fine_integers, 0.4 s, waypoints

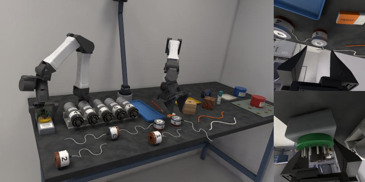R 193 -532 17, 55 -1 -83, 1 100 -1, 75. L 395 113 75, 61 10 -79, -16 99 0, 75. Camera 1195 -638 541, -81 49 -33, 49 87 10
19276,-53184,1748,155,25577,-149,7500,39464,11277,7463,-2015,24742,739,7500

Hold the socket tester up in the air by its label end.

19300,-53218,1736,152,25568,-179,5353,39356,11356,7435,-1998,24797,800,7500
